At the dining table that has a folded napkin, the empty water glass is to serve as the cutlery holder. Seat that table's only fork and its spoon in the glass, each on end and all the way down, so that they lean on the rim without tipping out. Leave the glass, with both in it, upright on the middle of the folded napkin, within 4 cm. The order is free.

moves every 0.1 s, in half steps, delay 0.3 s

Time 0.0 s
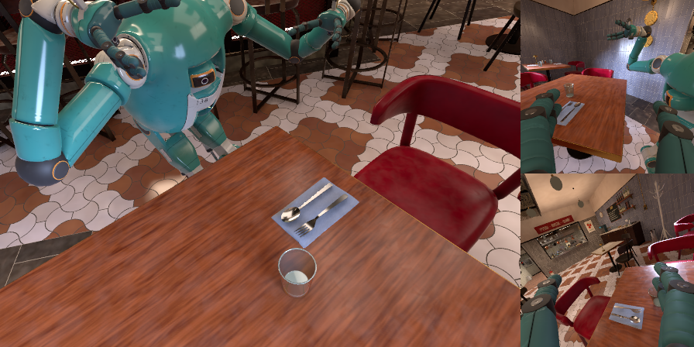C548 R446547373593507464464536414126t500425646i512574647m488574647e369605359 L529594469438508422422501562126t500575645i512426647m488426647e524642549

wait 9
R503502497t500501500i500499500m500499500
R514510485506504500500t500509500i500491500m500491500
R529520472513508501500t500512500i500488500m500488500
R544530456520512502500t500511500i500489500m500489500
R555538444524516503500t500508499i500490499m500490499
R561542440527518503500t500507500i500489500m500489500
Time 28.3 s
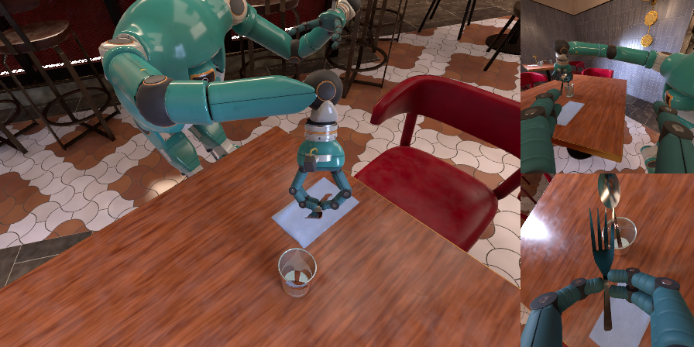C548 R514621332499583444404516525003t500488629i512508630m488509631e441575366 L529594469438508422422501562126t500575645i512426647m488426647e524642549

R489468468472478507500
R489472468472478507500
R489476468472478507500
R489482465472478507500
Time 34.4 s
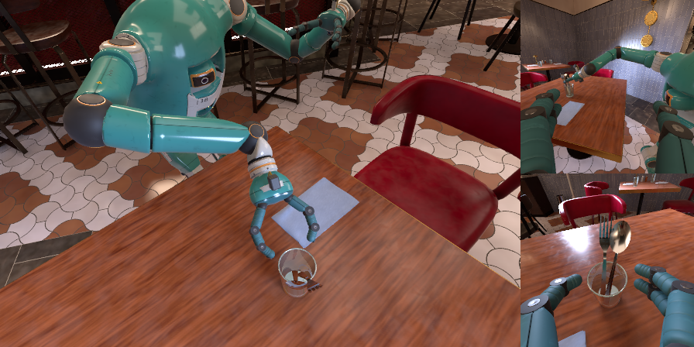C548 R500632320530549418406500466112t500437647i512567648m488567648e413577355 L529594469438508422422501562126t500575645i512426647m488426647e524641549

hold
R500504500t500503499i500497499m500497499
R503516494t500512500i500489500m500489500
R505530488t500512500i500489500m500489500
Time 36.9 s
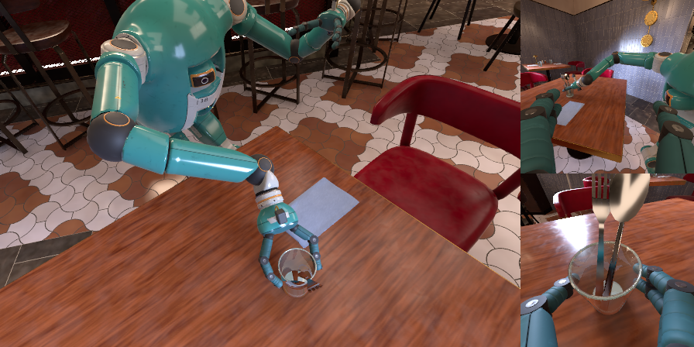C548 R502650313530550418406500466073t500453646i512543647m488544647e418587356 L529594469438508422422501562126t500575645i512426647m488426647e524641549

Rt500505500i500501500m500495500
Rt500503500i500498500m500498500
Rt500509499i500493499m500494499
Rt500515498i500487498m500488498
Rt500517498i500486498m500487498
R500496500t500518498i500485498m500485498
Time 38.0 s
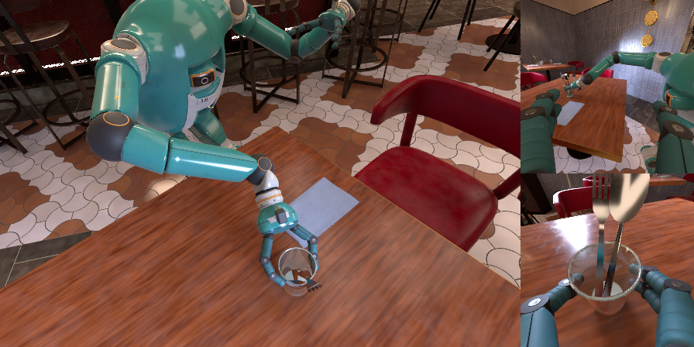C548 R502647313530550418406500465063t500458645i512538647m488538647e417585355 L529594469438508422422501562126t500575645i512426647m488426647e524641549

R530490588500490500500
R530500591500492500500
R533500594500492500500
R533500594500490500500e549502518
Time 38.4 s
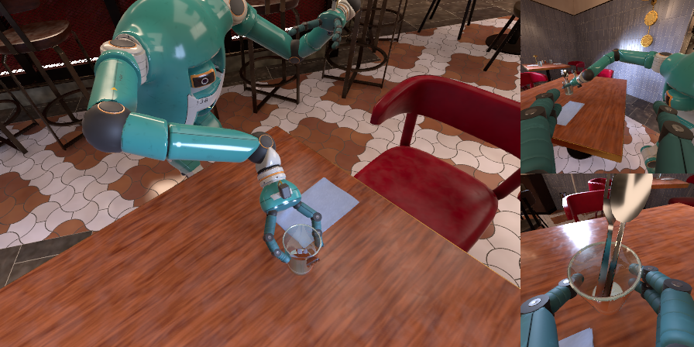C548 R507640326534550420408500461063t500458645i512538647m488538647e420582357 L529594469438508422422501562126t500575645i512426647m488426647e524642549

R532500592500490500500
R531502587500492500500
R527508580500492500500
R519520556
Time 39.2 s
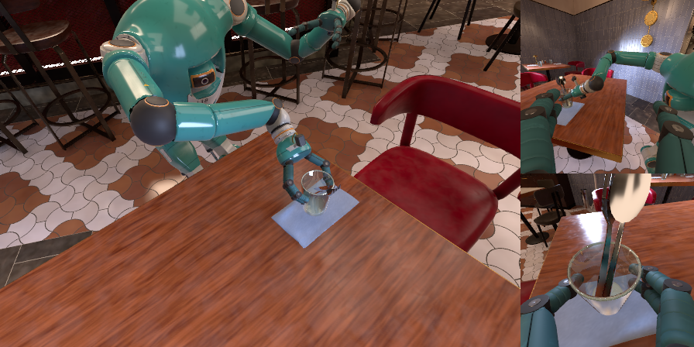C548 R519643362543550425413500451063t500458645i512538647m488538647e438587364 L529594469438508422422501562126t500575645i512426647m488426647e524642549

hold
hold
R500500500t500513499i500489499m500489499
Rt500504500i500496500m500496500
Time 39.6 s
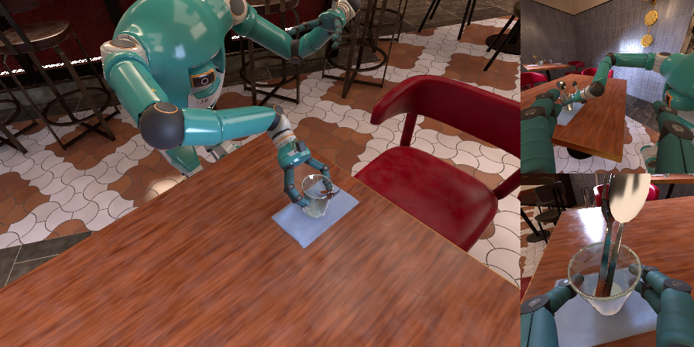C548 R519648363543550425413500450063t500458645i512538647m488538647e439589364 L529594469438508422422501562126t500575645i512426647m488426647e524642549

Rt500499500i500501500m500501500
Rt500498500i500502500m500502500
Rt500497500i500503500m500503500
Rt500496500i500504500m500504500
Rt500488500i500513500m500513500
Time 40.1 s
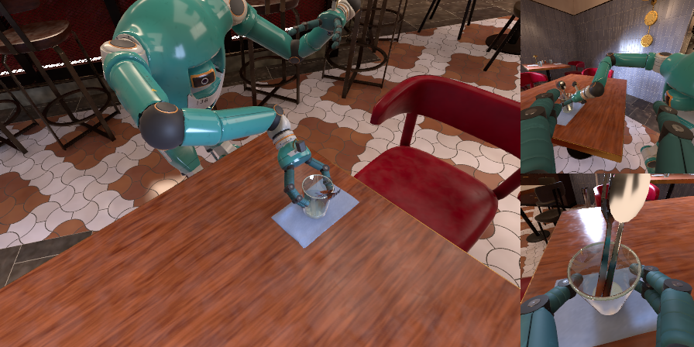C548 R519648363543550425413500450068t500455645i512541647m488540647e439589364 L529594469438508422422501562126t500575645i512426647m488426647e524642549

Rt500481500i500520500m500520500
Rt500476500i500526500m500524500
Rt500481500m500520500
Rt500488500i500513500
Ri500507499m500508499
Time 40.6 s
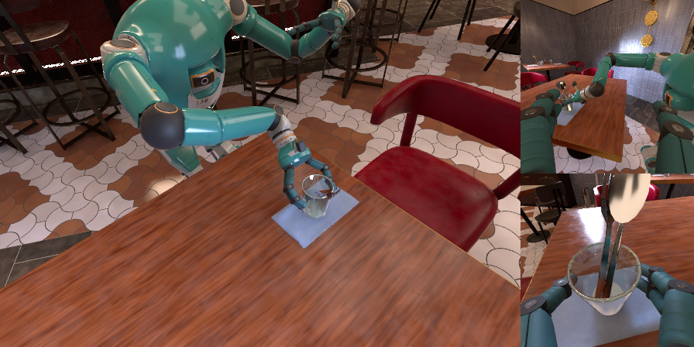C548 R519648363543550425413500450097t500441646i512555647m488555647e439589364 L529594469438508422422501562126t500575645i512426647m488426647e524642549

hold
hold
hold
hold
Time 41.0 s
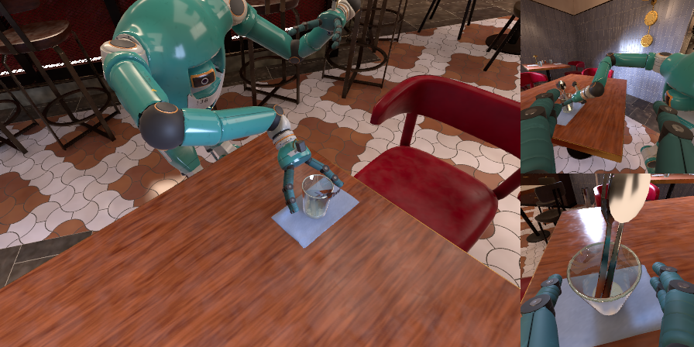C548 R519648363543550425413500450126t500425646i512573647m488573647e439589364 L529594469438508422422501562126t500575645i512426647m488426647e524642549

R497496503
R491486516
R483474530
R473464546e504478504
R468456558e512472508
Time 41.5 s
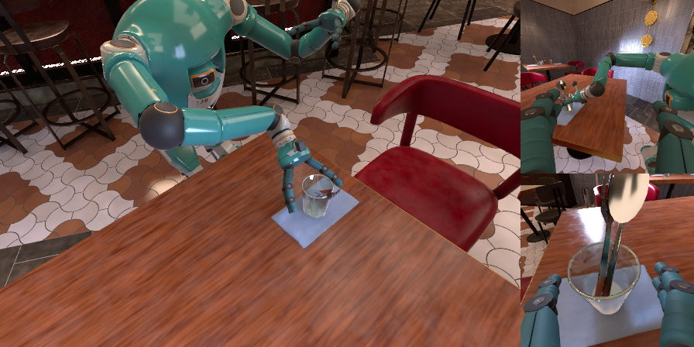C548 R518647364543550425413500450126t500425646i512574646m488573647e439589364 L529594469438508422422501562126t500575645i512426647m488426647e524642549

R467454559e517458514
R467458556e523446522
R475462545e524446525
R480476533e518460519
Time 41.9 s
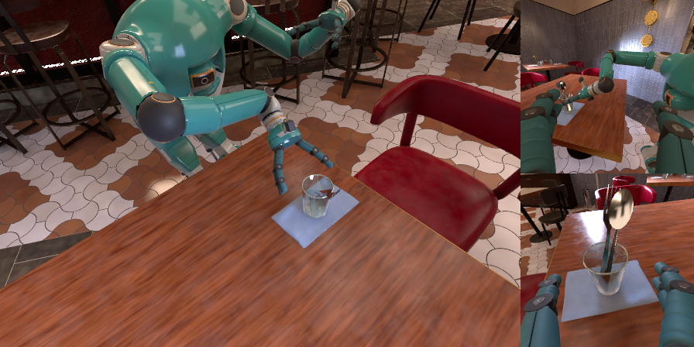C548 R511637377544550425414501450126t500425646i512574646m488573646e441582366 L529594469438507422422501562126t500575645i512426647m488426647e524642549

R489488517e512480514
hold
hold
hold
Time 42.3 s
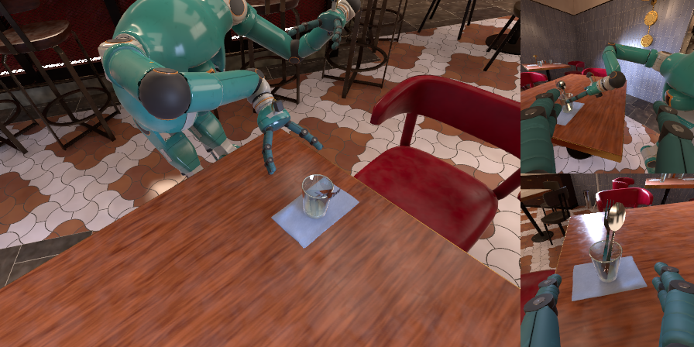C548 R507632383544550425413500450126t500425646i512574646m488573646e444573369 L529594469438508422422501562126t500575645i512426647m488426647e524642549

hold
hold
hold
hold
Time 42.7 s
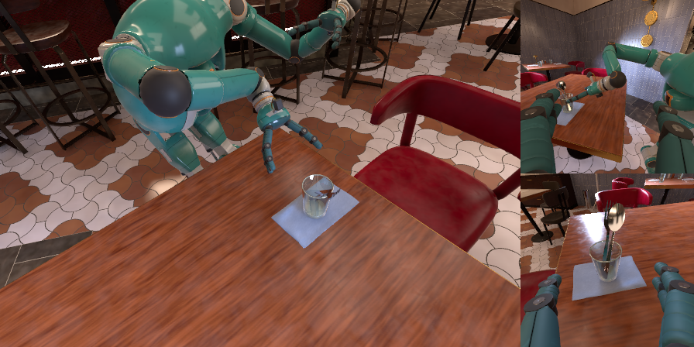C548 R507632383543550425413500450126t500425646i512574646m488573646e444573369 L529594469438508422422501562126t500575645i512426647m488426647e524642549

hold
hold
hold
hold
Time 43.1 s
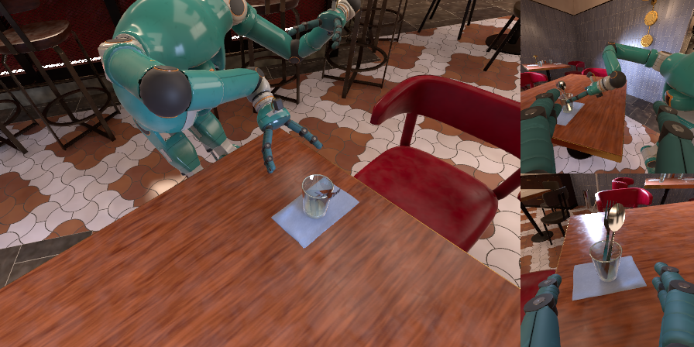C548 R507632383543550425413500450126t500425646i512574646m488573646e444573369 L529594469438508422422501562126t500575645i512426647m488426647e524642549

done
